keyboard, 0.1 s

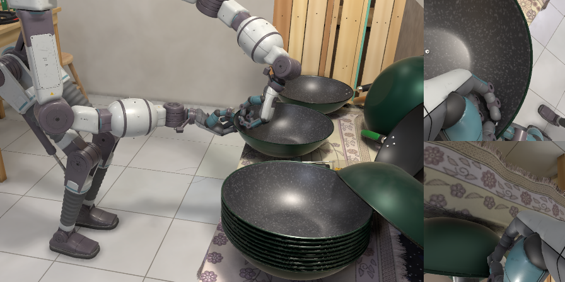R 111 709 1576, 84 -50 -20, 54 79 29, 0, tips 24 47 133, 27 69 135, 9 56 79. L 119 710 1571, -81 48 33, -28 -82 50, 0, tips 17 -49 133, 35 -67 137, 8 -56 97. Base. Camera 1347, 1 46 89, 100 -2 0

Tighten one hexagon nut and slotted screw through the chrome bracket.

L> index 1 -1 0
